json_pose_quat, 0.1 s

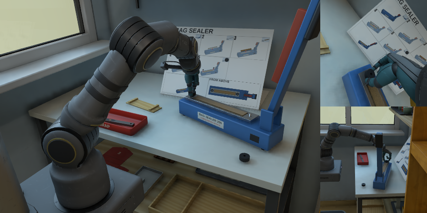R 557 -60 86, -1 0 -100, 98 17 -1, 12, tips 12 21 104, 13 55 105, 5 36 61. Base. Camera -280 -479 484, 75 50 -43, 53 -85 -7
{"arm": {"position": [0.557, -0.060, 0.086], "rotation": [0.002, -0.643, -0.766, 0.002], "gripper": 0.012, "thumb": [0.012, 0.021, 0.104], "index": [0.013, 0.055, 0.105], "middle": [0.005, 0.036, 0.061]}, "base": [0.000, 0.000, 0.000]}

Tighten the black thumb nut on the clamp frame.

{"arm": {"position": [0.556, -0.060, 0.086], "rotation": [0.002, -0.775, -0.632, 0.002], "gripper": 0.000, "thumb": [0.015, 0.038, 0.099], "index": [0.015, 0.042, 0.100], "middle": [0.005, 0.036, 0.058]}}
